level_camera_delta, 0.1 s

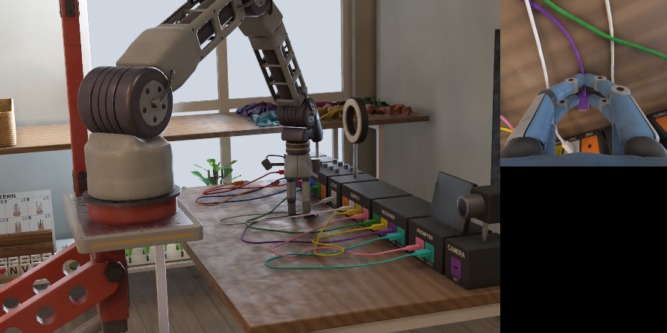R 106 512 1934, 0 100 1, 10 -1 99, 0, tips 19 -4 147, 18 6 147, -18 14 146, -18 -15 145. Base. Camera 527, -1 20 98, 100 3 0

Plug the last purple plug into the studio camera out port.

R499488498500500500500t500538469i500450453m500451459r500549462 B500500500
